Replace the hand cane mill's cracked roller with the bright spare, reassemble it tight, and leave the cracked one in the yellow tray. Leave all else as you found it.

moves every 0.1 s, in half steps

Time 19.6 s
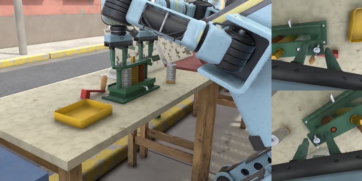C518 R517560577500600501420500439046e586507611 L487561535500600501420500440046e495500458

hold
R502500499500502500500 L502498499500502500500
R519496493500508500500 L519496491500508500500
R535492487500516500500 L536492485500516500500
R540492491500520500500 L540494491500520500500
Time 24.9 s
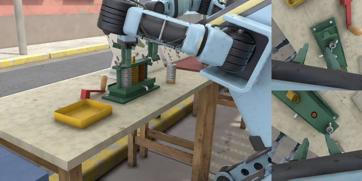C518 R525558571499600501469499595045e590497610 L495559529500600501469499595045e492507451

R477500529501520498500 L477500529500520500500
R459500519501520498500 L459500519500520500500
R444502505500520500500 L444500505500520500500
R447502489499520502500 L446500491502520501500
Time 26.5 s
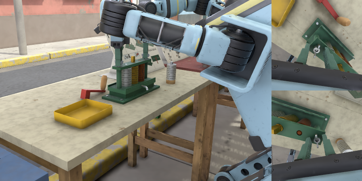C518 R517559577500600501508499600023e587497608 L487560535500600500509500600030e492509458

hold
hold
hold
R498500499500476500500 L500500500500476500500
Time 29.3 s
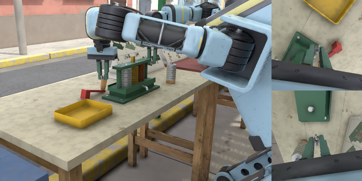C518 R527573594500600500409500541016e598510620 L471575522501600500403501525015e490512448

R516600530500534500500e514540517 L473596478500518500500
R514586523500526500500e509538513 L478580481499514502500
R508570515500516500500e504528507 L487566488499510502500
R504556507500508500500 L493554496
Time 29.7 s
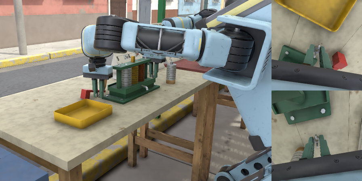C518 R529591599500600500417500556016e599517623 L467593519500600499406500534015e489520447

R502546501 L499546498
R500530500 L499528502
R500520500 L502518501
L500508500
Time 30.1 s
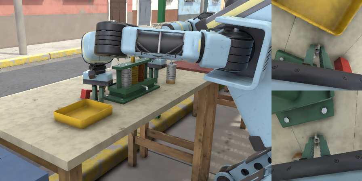C518 R529597599500600500417500556016e599521623 L467598519500600500406500534015e488524448

R500504500
L502508501501500498500
hold
R500504500500500500520 L502508501501500498520
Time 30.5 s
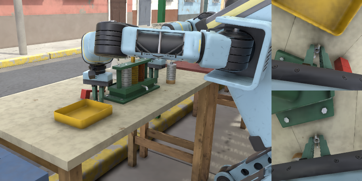C518 R529597599500600500418500557016e599521623 L467598519500600500406500534015e488524448

hold
L498508499500500500500
hold
hold
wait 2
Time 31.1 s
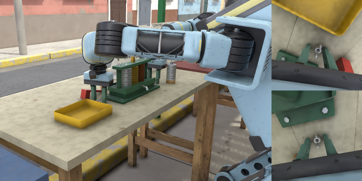C518 R529597599500600500418500557036e599521623 L468598519500600500406500534034e488524447

hold
R496502501
hold
hold
hold
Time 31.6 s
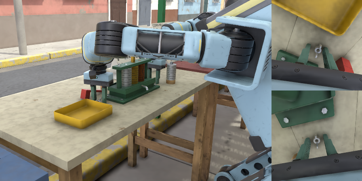C518 R529597599500600500418500557036e599521623 L468598519500600500406500534034e488524447

R498482501
R498460501498500499528
R495440496
R491428489e498460493 Le500504500
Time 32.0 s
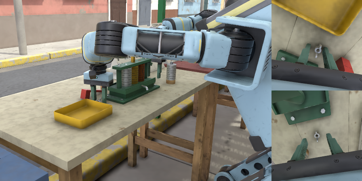C518 R529587598500600500418500557060e600518623 L468598519500600500406500534034e488524447

R481416478
R476412468
R475414465
R475414465e476458474
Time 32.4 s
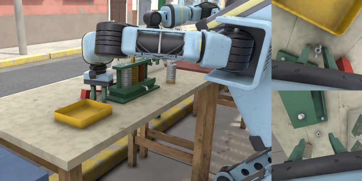C518 R525570592500600500418500557064e596509619 L468598519500600500406500534034e488524447

R475414464e477452470
R472418461
R465438448
R456464435502500501500
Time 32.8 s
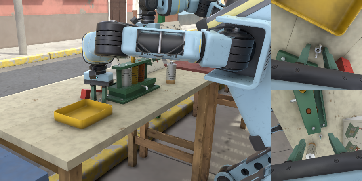C518 R518551580500600500418500557064e590500612 L468598519500600500406500534034e488524447

R449486425e443486444
R446498420e441492439
R448504422e443502439
R452508430e448504441
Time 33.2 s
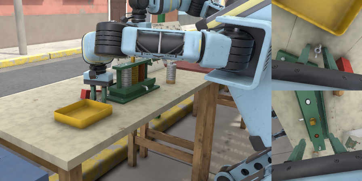C518 R508550565500600501418499557064e577499598 L468598519500600500406500534034e488524447

R464508446e462506453 L496508501
R475506464e476504468
R486504483
hold
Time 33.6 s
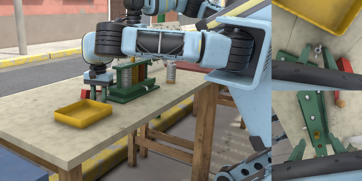C518 R503551556499600501418499557064e571500591 L468598519500600500406500534034e488524447

hold
hold
R498518501
R498536501
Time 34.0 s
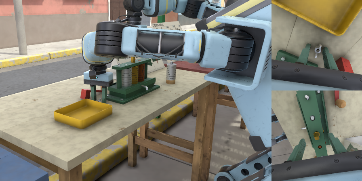C518 R503554556499600501418499557064e571500591 L468598519500600500406500534035e488524447

R498542501
R498540501
R498538501
R498530499
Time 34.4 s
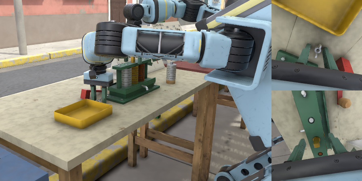C518 R502561556499600501418499557064e570505592 L468598519500600500406500534034e488524447

R498518499
hold
hold
R499500502500500500466
hold
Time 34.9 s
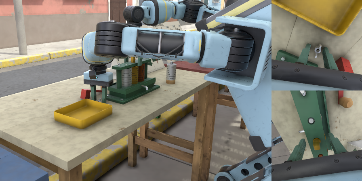C518 R503563556499600501418499557055e570506593 L468598519500600500406500534034e488524447

hold
hold
hold
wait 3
R498488501e499490496 L496488501
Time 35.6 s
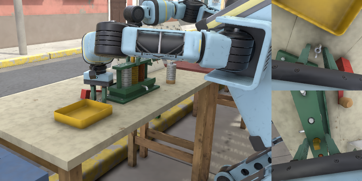C518 R503563556499600501418499557044e570506593 L468598519500600500406500534034e488524447

R498472501e502478492 L496466501500500500535
R498458499 L499436498500502500500
R498452501 L504418493500506500500
R498452499 L508408488500512500500
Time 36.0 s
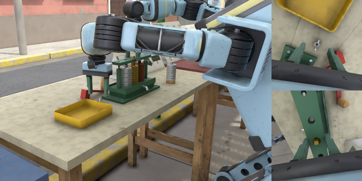C518 R502557556500600501418499557044e570502592 L467585518500600500407500536068e489518445

R498454499500500500500 L509404482500516500500e507452477
R501456498 L510402480500518500500e509452478
R504454499 L510402480500520500500e511454478
R521466494 L510408480498518499500
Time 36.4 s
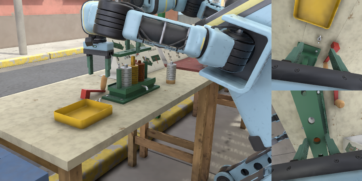C518 R502549556500600501418499557044e571498590 L469564514500600501413499549069e491508440

R539484488 L509414482498516499500
R562508481 L506434485501512498500
R579522473e536492542 L505456491501508498500
R588530471e538492540 L503478497
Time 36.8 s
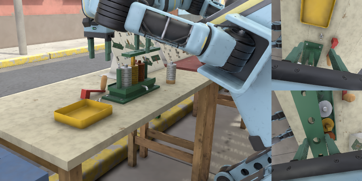C518 R515550552499600501418499557044e577496597 L471549511500600500418500557069e492502437

R589534472e535494535 L501494498500502500500
R581546474498500499500e526504531
R565560477e514514523 L500500500
R539580487e498528514
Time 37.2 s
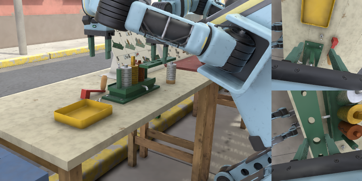C518 R531560547499600500418499557044e583497604 L471548511500600501418500557069e493502437

R516592494e486540506
R505596497e480546503
R502590499e480546498
R501572498e485538500
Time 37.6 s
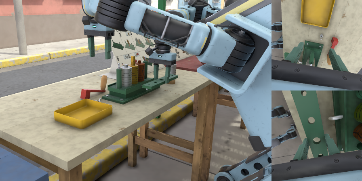C518 R535583546500600500418500557044e579507605 L471548511501600500418500557069e493502437

R500556500e488532499
R500544500e490522497
R500536500e492522498
R502524501e494518498
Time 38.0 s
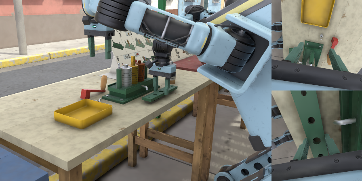C518 R535595546500600500418500557044e577514605 L471548511501600500418500557069e493502437

R501510498e497504497
R501502498
hold
hold
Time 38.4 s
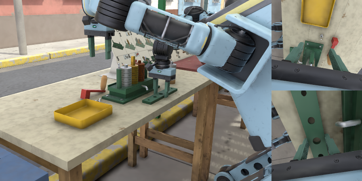C518 R535597546499600500418499557044e576515604 L471548511501600500418500557069e493502437

hold
R502502501500500500516
hold
hold
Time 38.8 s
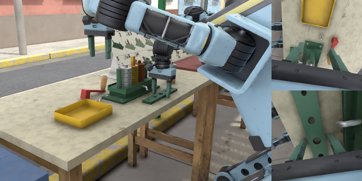C518 R535597546499600500418499557060e576515604 L471548511500600500418500557069e493502437

hold
R500500500
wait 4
R502500501
hold
hold
hold
R500480500 L511504518
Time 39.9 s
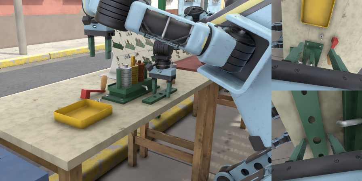C518 R535597546499600500418499557060e576515605 L471548511501600500418500557069e493502437

R500458500500500500510 L527506537
R502442509 L543510560
R506434521e528460517 L553514576
R515442550e547466532 L559516584
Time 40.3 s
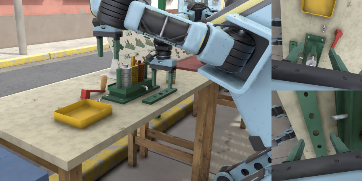C518 R536585548499600500418499557070e580508607 L479550523501600500418500557069e493502448

R523458578e565480548 L560514586e514490579
R528468589e574490553 L562516587e518494580
R527468591e577492550 L562514587
R526470591e577494543 L559518584
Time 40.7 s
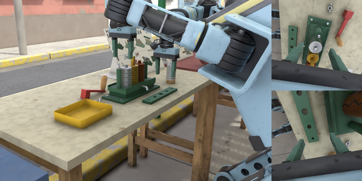C518 R541577567499600500418499557070e596505618 L493554543500600500418500557069e496501466

R527470591501500498500e575496536 L559516584
R527470591e574498532 L559514584501500502500
R527470591e573500528 L556514579
R527470587 L543512560
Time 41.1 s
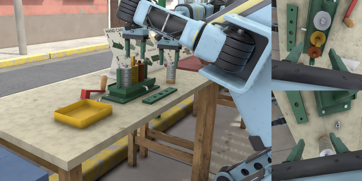C518 R546571584500600500418500557070e613505625 L504557559500600500418499557069e504503484

R523474578 L527508537
R516478559 L511502518
R511486541
R506494521
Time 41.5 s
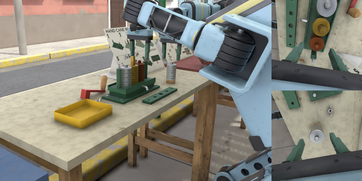C518 R551565600500600499418500557070e623506628 L509558566499600501418499557069e507504489

hold
hold
hold
R502518501502500501500 L500520500
R504538499e499508502 L500538500
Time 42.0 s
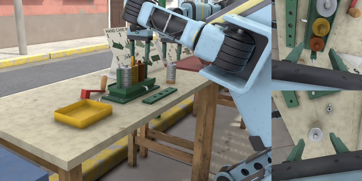C518 R551567601500600500418499557070e623507629 L509560566499600501418499557069e507504489

R504546499 L499546502
R502544501502500501500 L499544502
R502540501 L500542500
R501534498 L500534500
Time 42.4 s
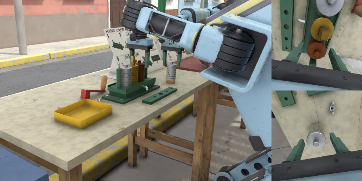C518 R552575601500600501418499557070e622510629 L509568567499600501418499557069e506509490

R500520500 L500520500
R500506500
hold
R500500500500500500460 L501498498500500500460
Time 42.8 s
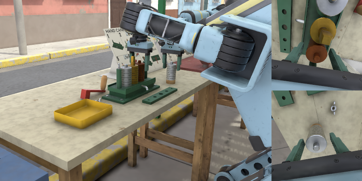C518 R552579601499600501418499557070e622511630 L509572567499600501418499557069e506511490

R500500500
L500500500
hold
hold
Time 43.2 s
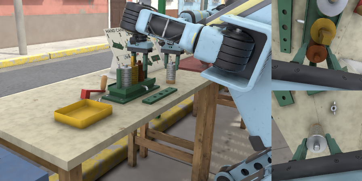C518 R552579601500600501418499557049e622511630 L509572566499600501418499557049e505511490

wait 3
L500486500
L500470500
L499456502
R500496500 L502452499
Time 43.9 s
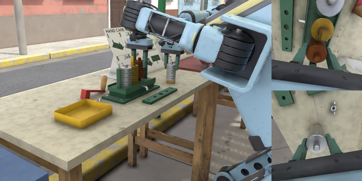C518 R552579601500600501418499557049e622511630 L509568567499600500418499557049e506509489

R500480500 L513456491
R500460500 L524464482
R499444498e504476495 L543476467
R496436493e498468491 L558482452501500498500
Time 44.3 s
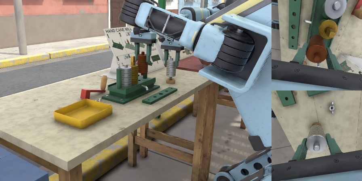C518 R552573601500600501418499557049e623509629 L514561563499600501418499557049e505504486

R486446475500500500500e484470489 L550490437503500497500
R472460454e459476484 L528494427508500494500
R456476431e436478477 L491502418514498489500
R446484413e420478468 L462506416517498486500
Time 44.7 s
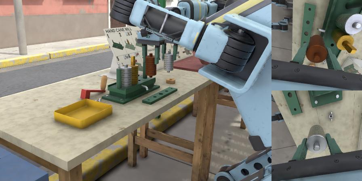C518 R546564592500600501418499557049e615503625 L520561548504600507418499557049e497502470

R442488406e416478461 L448508416517498484500
R440488405e413482454 L448508416518498487500
R442488406e414484446 L449508416518500487500
R442490412e421488443 L451508419518500487500e492536377
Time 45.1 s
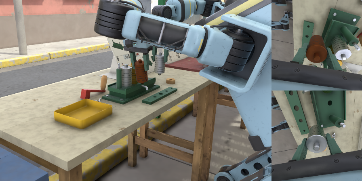C518 R533563571500600501418499557049e595499615 L509564529514597521417500556049e490510441

R433494439e430498446 L448510420518498487500e501538382
R426500468499500502500e441508453 L443508423518498487500e510536386
R434506499e459514469 L438508428518498487500
R444506521e471514479 L432506434520498487500
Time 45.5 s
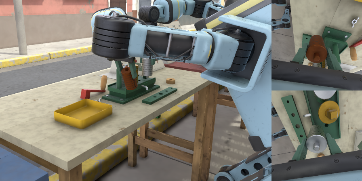C518 R518564563500600501418499557049e581501605 L496567512523591535417500555049e493518416

R456504529e481516488 L428506439520500487500
R467500526e488512492 L423506444518500487500
R483498514e493502494 L422508446518498487500
R496496505 L421506448520498487500
